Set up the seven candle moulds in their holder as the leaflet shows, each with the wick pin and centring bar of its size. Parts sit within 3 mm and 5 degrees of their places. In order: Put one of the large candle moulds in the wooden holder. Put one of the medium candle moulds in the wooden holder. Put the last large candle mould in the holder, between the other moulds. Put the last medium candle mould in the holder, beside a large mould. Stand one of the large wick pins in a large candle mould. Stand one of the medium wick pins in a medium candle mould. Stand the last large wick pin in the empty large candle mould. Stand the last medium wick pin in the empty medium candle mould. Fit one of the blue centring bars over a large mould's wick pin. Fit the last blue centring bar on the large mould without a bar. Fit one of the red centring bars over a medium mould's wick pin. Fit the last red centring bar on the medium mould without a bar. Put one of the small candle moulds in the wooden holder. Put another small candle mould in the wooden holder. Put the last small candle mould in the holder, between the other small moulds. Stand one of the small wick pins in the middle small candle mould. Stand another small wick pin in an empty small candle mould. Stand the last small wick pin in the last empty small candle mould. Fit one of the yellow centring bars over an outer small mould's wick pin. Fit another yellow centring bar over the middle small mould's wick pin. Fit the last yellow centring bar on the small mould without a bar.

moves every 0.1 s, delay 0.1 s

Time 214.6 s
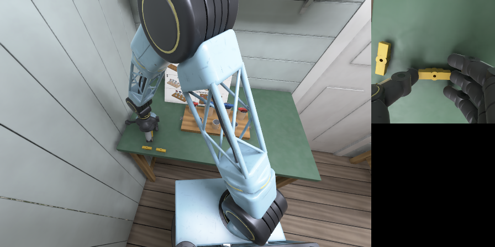C555 R453683363500600503486497599049t500465675i530531677m500538678r470530677e505520315

R539471510500481500500
R548475512500477500500
R549478511500475500500
R548481511500473500500
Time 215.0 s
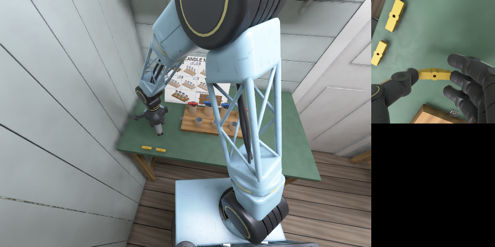C555 R466673366498600503463496593049t500465675i530531677m500538678r470530677e518514312

R547482511500473499500
R547482511500473499500
R546482511500473499500
R547482512500473499500
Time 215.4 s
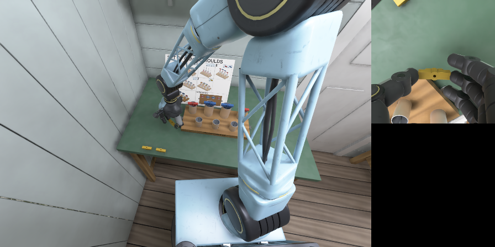C555 R488664371497600503427496568049t500465675i530531677m500538678r470530677e537508307

R548483512499473499500
R550482512500473499500
R548485511500475500500
R544491510500479500500
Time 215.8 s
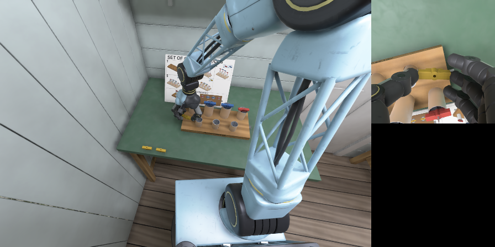C555 R506658376497600502408496539049t500465675i530531677m500538678r470530677e545506302

R533500509500485499500
R519509505500491499500
R507511501
hold
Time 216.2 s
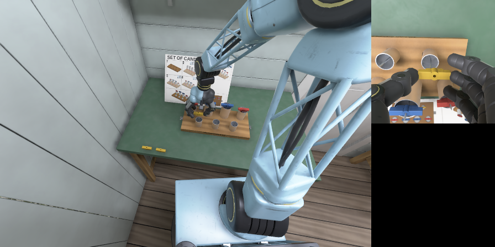C555 R519657379496600501401496516049t500465675i530531677m500538678r470530677e550506302

hold
hold
hold
R502504501499500500500
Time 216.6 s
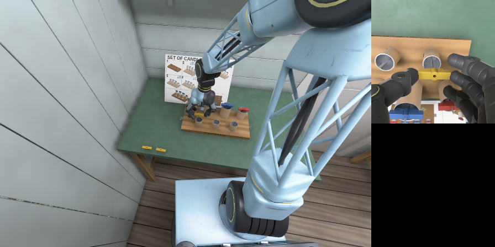C555 R520658379497600501401496516049t500465675i530531677m500538678r470530677e550506303

R503508501
R502510501499500500500
R500510500
R500512500
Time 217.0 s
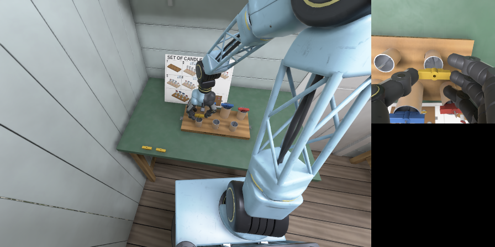C555 R521661379497600499401497516049t500465675i530531677m500538678r470530677e550507307

R500514500
R500514500
R500513500
R500508500
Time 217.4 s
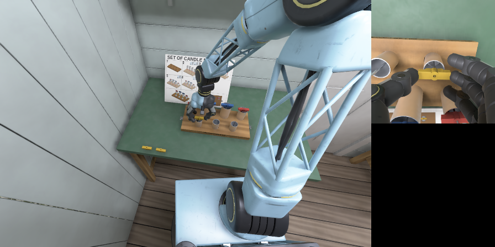C555 R521667379497600499401497516049t500465675i530531677m500538678r470530677e550509311

hold
hold
hold
Rt500505499i500499500m500492499
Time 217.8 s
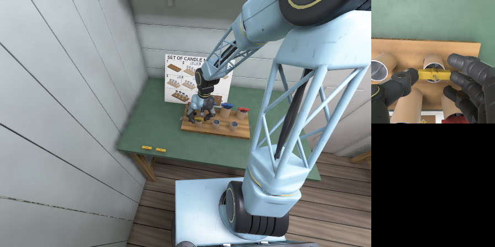C555 R521669379497600499401497516049t500465675i530531677m500538678r470530677e550509312

Rt500502500m500497500
Rt500499500i500501500m500501500
Rr500501500
Rt500499500i500502500m500501500r500502500
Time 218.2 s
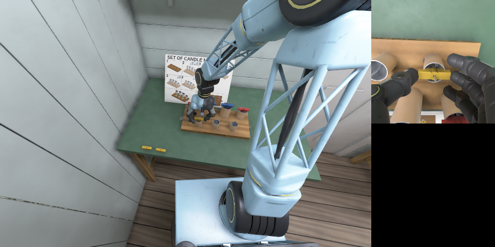C555 R521669379497600499401497516053t500463676i530531677m500539678r470530677e550509312

Rt500499500i500502500m500501500
Rt500497500i500504500m500503500r500504500
Rt500493500i500508500m500506500r500508500
Rt500494500m500504499r500508500
Ri500506501m500502500r500507501
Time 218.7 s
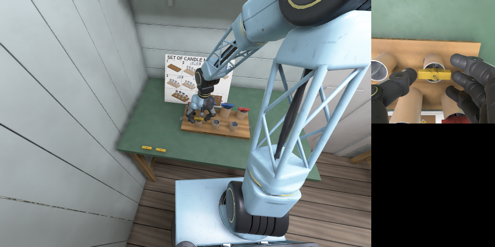C555 R521669379497600499401497516059t500460676i530536677m500543678r470536677e550509312

Rm500499500
Rm500498500
Rm500497500
Rm500498500
hold
R500499500
R500492500
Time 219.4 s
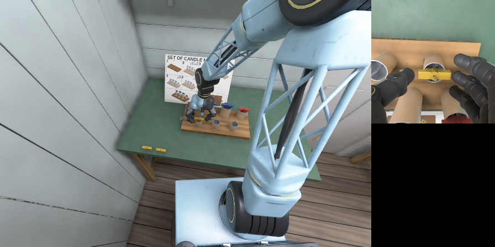C555 R521669379497600499401497516061t500457675i530541678m500541678r470541678e550509312

R499484500
R495482497500502500500
R488487493500505500500t500501500i500499500m500499500r500498500
R475495487500512500500t500505500i500495500m500495500r500495500
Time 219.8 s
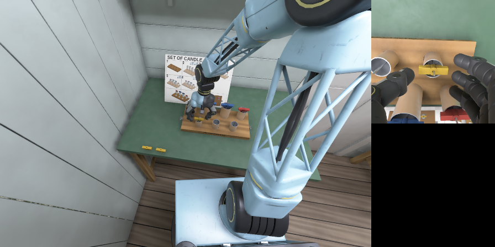C555 R519663379497600500402497518061t500457675i530541678m500541678r470541678e549507307

R463500481500518501500t500508500i500492500m500492500r500491500
R456505477500523501500t500511500i500489500m500489500r500489500
R454507476500527501500t500511500i500488500m500488500r500489500
R455507477500528501500t500502500i500499500m500499500r500498500
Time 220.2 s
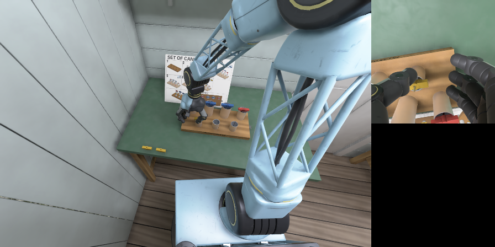C555 R504663371496600501411496545045t500465676i530532678m500533678r470531678e542506304

R458507478500528501500t500499500i500499500m500499500r500499500
R461507479501527501500t500501500i500498500m500498500r500497500
R462507480501527501500t500501500i500499500m500499500r500499500
R462507481501526501500t500504499i500498499m500498499r500498499
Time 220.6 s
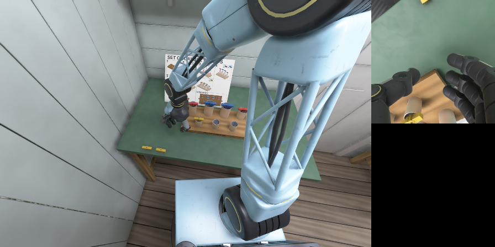C555 R486666362497600504435495576039t500467676i530529678m500529678r470528678e532507302

R463507481501526501500t500501500i500499500m500498500r500498500
R463506481501526501500t500504500i500497500m500497500
R463506481501525501500t500501500i500499500m500499500r500499500
R463507481500524501500t500504499i500498499m500498499r500497499
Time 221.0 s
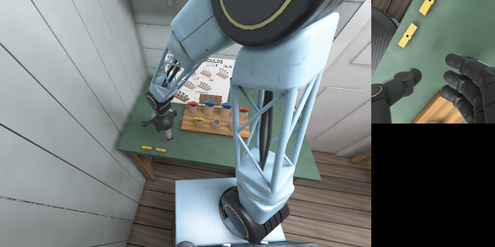C555 R471669354498600506469493595034t500470675i530527678m500527678r470526678e521509300

R462508480500523501500t500501501i500499500m500499500r500500499
R461510480501522500500t500501500r500499500
R461514479501522500500t500499501i500501501m500501501r500501501
R468516484500517500500t500501500m500500501
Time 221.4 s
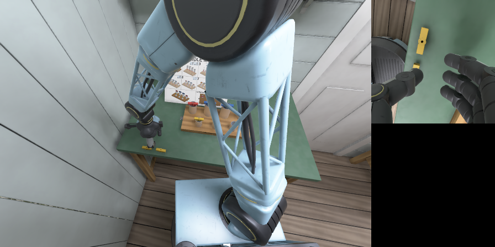C555 R455673346500600508502492600031t500472676i530526678m500526678r470525678e507512298

R481516490500510500500i500500501r500501500
R492510496t500501500i500499500m500499500
R498504498500501501500
hold
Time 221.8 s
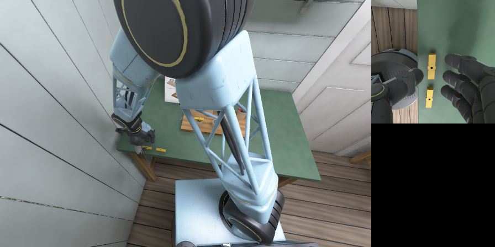C555 R447678342502600508515492599031t500472676i530526678m500526679r470526678e501515299

hold
R501507500i500498500m500498500r500499500
R501515501t500504500i500495500m500495500r500496500
R501519501i500495500m500494500r500495500
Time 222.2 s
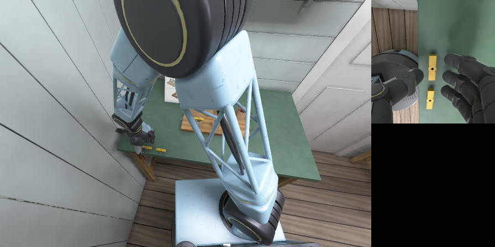C555 R448680342501600508515492599030t500472676i530525678m500525678r470525678e499516300

R501516501t500504500i500495500m500494500
R501509500t500504500i500495500m500494500r500495500
Rt500504500i500495500m500494500r500495500
Rt500504500i500495499m500494499r500495500
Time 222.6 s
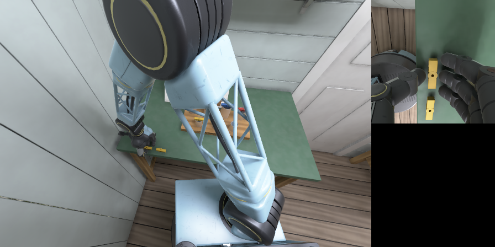C555 R448686342501600507515493599019t500476675i530520678m500519678r470521678e496518302

Rt500504500i500494499m500494499r500495500
Rt500499500i500495500m500499500r500495500
Rt500499500i500496500r500495500
R500499500i500496500r500495500
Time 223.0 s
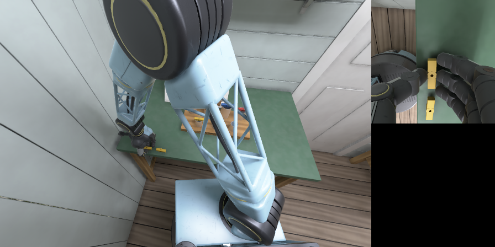C555 R448686342501600507515492599013t500478676i530513678m500515679r470514678e496518302

R502490501i500499500m500499499r500499500
R508480502t500504499m500497499
R523471507t500507498i500498499m500496499r500499499
R538470513i500498499
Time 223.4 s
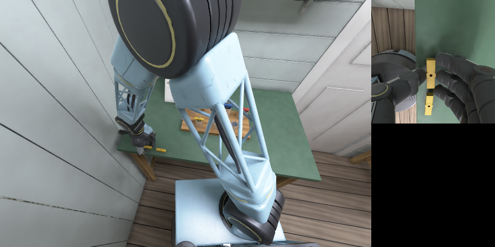C555 R450680343501600508515492599013t500478676i530512678m500514678r470513678e503514299

R550474517500500500500r500497499
R556480519t500506498m500496499
R559485520
R561487521i500497499
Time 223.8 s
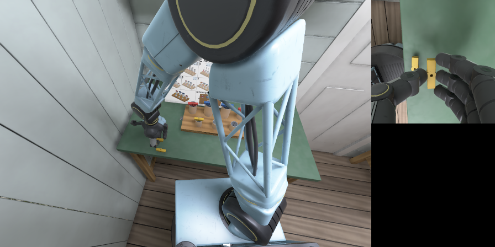C555 R471670350500600508515492599012t500479676i530512678m500514678r470513678e521507296

R561487521
R560487521
R560488521
R561488521
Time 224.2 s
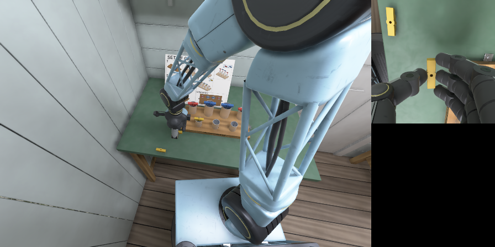C555 R493666358500600508515493599012t500479676i530512678m500514678r470513678e531505293

R561488520
R561488520501501499500
R560488521
R559489520
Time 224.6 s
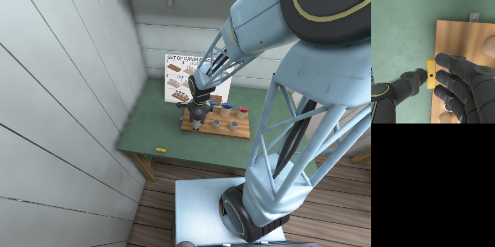C555 R522660367500600508516492598012t500479676i530512678m500514678r470513678e542502289

R553491518500500498500
R544494515
R529500510
R516506505
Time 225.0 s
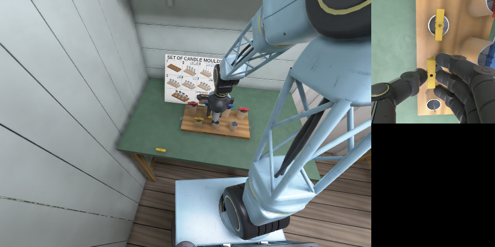C555 R541657374500600508515492598012t500479676i530512678m500514678r470513678e545502290

R506506503
R501502501
hold
hold
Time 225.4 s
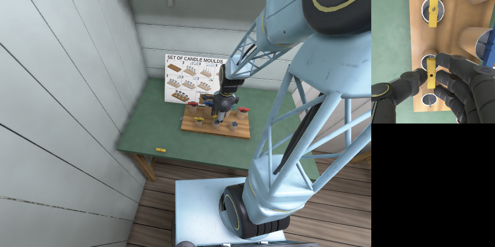C555 R545658375501600508516492598012t500479676i530512678m500514678r470513678e546503293

R499503501500503500500
R499507501499506499500
R500508501
R500508500500502500500
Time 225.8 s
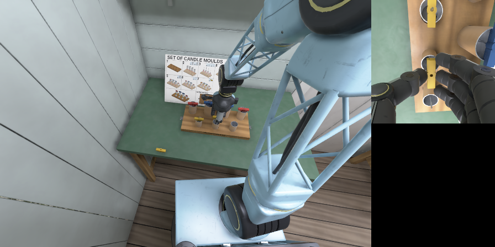C555 R545660375502600507520492598012t500479676i530512678m500514678r470513678e545504295

R501509499
R500512500
R499513500
R500511500
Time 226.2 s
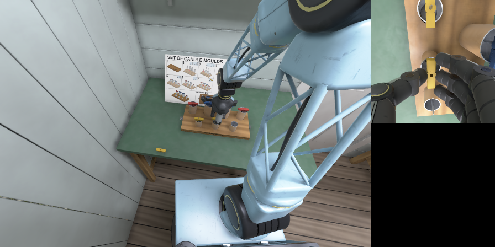C555 R545664375502600507521492597012t500479676i530512678m500514678r470513678e544505299

R500506499
R500502500
hold
hold
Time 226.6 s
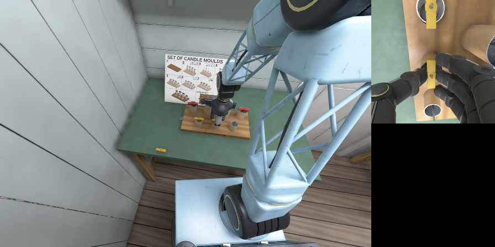C555 R545667375502600507521492597012t500479676i530512678m500514678r470513678e544505301

Rt500503499i500499499m500498499r500499499
Rt500501500i500499500m500499500r500499500
Rt500499500i500501500m500501500r500501500
Rt500499500i500501500m500501500r500501500
Rt500499500i500502500m500502500r500501500
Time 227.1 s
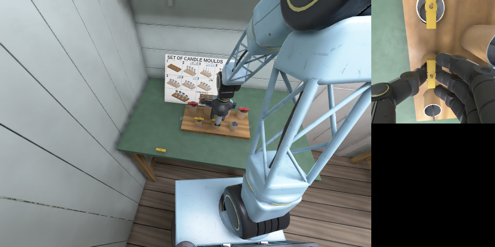C555 R545667375502600507521492597014t500478676i530513678m500515679r470514678e544505301

Rt500499500r500502500
Rt500495500i500505500m500504500r500505500
Rt500496500i500505500m500505500r500506500
Rt500497500i500507500m500506500r500507500
